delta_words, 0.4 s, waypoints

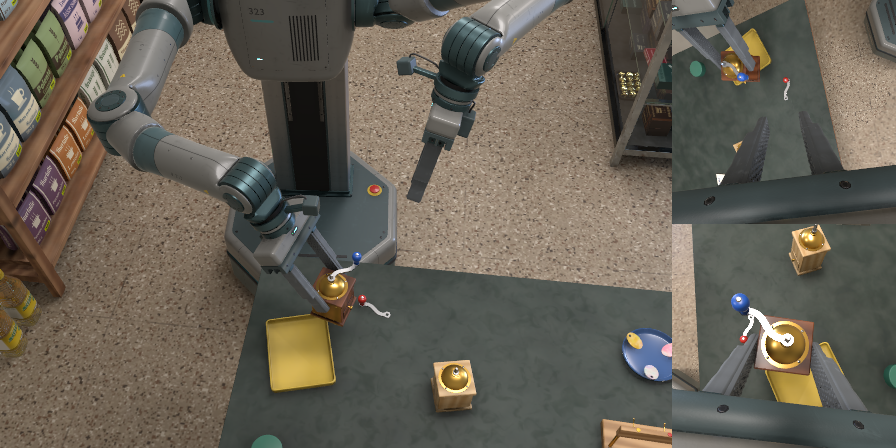R -48 1046 652, 46 86 -21, -41 0 -91, 65. L 107 905 766, -27 94 -23, 23 29 93, 40. Camera 1201, -3 80 61, 100 3 0

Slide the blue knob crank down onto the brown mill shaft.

R left 57 down 36 near 36 cw 14 close 10 L right 5 up 2 away 3 tipaway 0
